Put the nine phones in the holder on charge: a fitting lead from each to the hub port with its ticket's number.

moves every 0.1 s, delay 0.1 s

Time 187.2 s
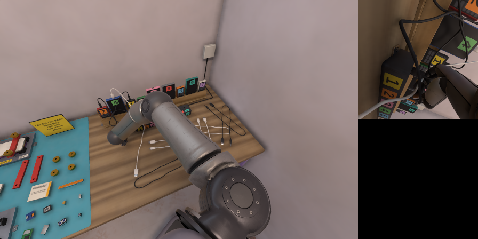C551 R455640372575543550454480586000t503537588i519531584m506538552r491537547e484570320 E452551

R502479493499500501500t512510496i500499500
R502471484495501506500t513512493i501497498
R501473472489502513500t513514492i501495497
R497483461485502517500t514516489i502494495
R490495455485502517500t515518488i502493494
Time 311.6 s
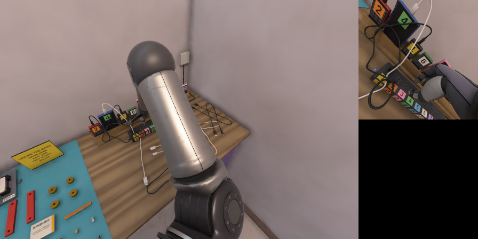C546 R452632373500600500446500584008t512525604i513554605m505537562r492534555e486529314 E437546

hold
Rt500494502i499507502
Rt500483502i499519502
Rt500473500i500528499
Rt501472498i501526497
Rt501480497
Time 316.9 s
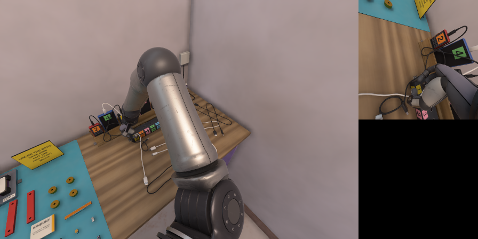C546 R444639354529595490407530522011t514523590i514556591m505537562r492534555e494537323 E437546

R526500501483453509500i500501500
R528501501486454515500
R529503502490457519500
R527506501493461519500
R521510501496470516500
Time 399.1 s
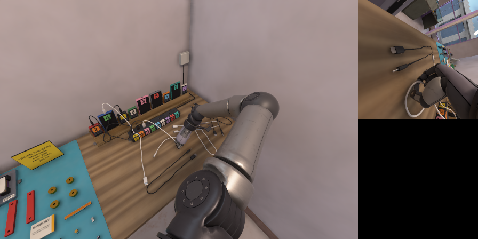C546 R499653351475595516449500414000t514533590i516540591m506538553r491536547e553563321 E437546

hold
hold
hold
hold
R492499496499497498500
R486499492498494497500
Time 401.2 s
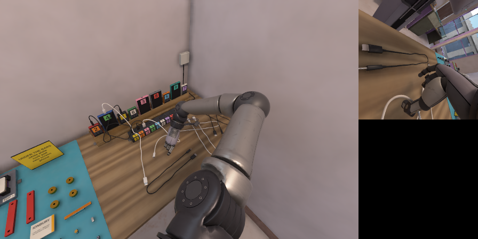C546 R489643344479598506474500403045t513500601i512578602m506536562r492534556e550563323 E437546

R496487496
hold
R499499499500499500500
hold
hold
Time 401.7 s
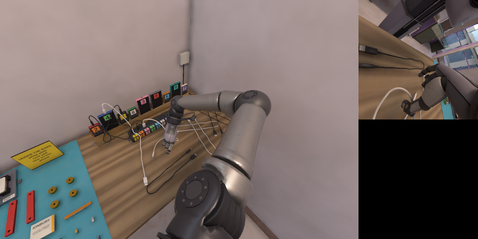C546 R488639342478597504483500401045t513500601i512578602m506536562r492534556e550563323 E437546

hold
hold
hold
hold
hold
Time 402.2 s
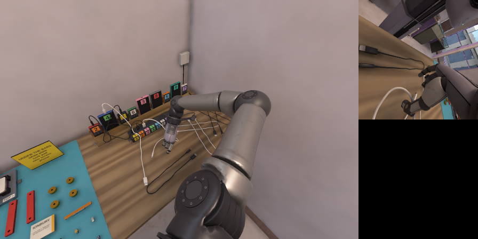C546 R488639342478597504483500401045t513500601i512578602m506536562r492534556e550563323 E437546

hold
hold
hold
R499498499500501500500i500500499
R495495495497506497500t500506494i500491489
R490492490494513494500t500512489i500489489
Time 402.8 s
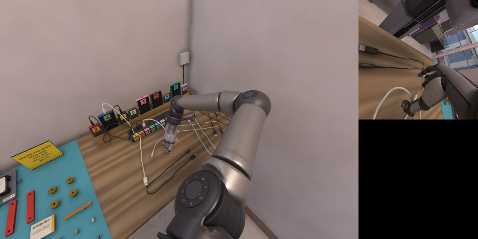C546 R488638342478598504482500402044t513500601i512577601m506536562r492534556e550563323 E437546

R482496482488524489500t500511490i501490492
R474502476484533485500t500509495i501490498
R467505470480538482500t501510499i501490500
R463505466478539481500t502509500i501495500
R460502463476539480500t500503500
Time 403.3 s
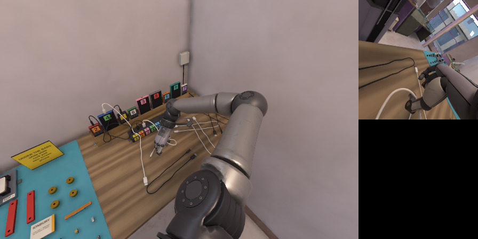C546 R478638333496599488443488419018t513517591i514559592m506536562r492534556e547566325 E437546

R458502462476537480500t500499499i501497499m500500499r500500499
R460507464477534481500t500499500i500498500m499500500r500500499
R465514469480528483500t501502500r501500500
R476521478487519489500t500501500i500498500r500500501
R486524486494510494500t501504498i501495498m500500499r500500499
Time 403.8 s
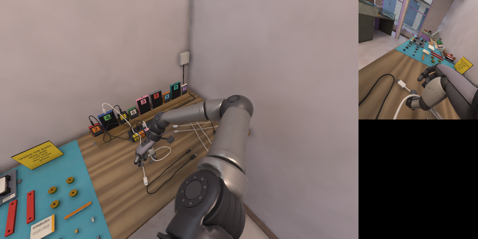C546 R462642317509588454408490462014t514520591i514557592m505536562r492534555e540573329 E437546

R495518493t500501499i500498499m501500500r499500500
Rt500502500i499502500
Ri499503501r500500501
R500500499
hold
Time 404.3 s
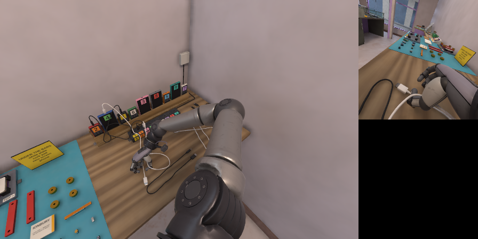C546 R460648314509586451406492468011t514522590i514556591m506536562r491534555e538575329 E437546

Rt501500500
R501503496
R504509489t501499500
R505515485499500500500
R505518485
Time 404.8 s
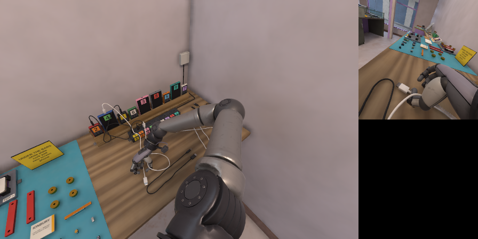C546 R461649313509587451406492468011t514522590i514557591m506536562r492534556e538575329 E437546

R504517489
R502514493t500500501
R501510497
R499506499
R499503499
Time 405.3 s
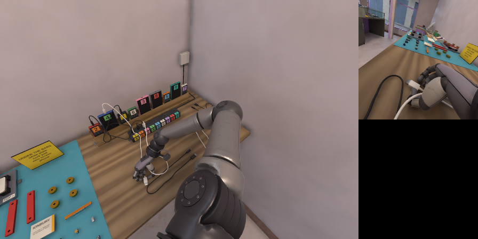C546 R462656309509586450406491468012t515522591i514557591m506536562r492534556e537577330 E437546

hold
Rt499500500
hold
Rt499505500i500495500
R500501499
Ri501495500
Ri501495500
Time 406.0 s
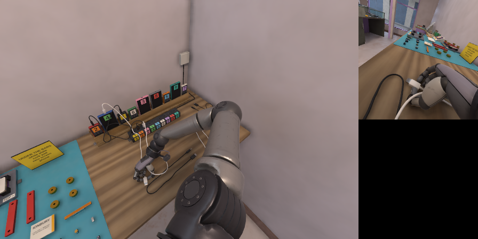C546 R462656309509586450406491468007t515525591i515553592m506536562r492534556e537577330 E437546

Ri501495500
Rt499501499i500497499
Rt500509496i501490495m500500498r500500498
Rt501515492i503485490m500500497
R499498500t502517491i504483489r500500497
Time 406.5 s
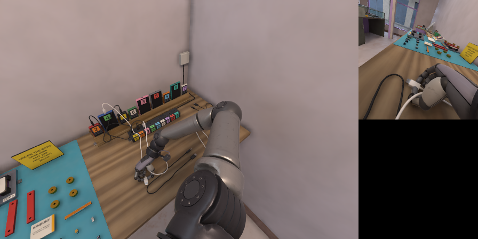C546 R462656309509586450406491468005t515526590i515550592m506536562r492534555e537577330 E437546

R499494500t502517491m500500497
R499488499t501516492i503485490r500500498
R500481499t501511495i503489494m500500497r500500498
R500481499t501508496i502491495r500500498
Rt501509496m500500497r500500498
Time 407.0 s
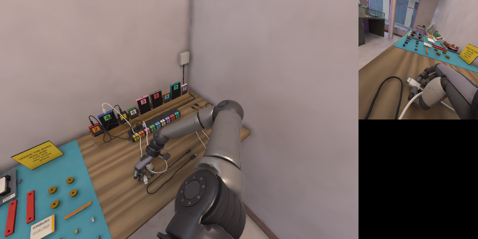C546 R462653309509586450406491468004t515526591i518549592m506536557r492534552e538576329 E437546

R499494499i496491495r500500498
Rr500501498
Rm500501499r500501498
hold
R500500499
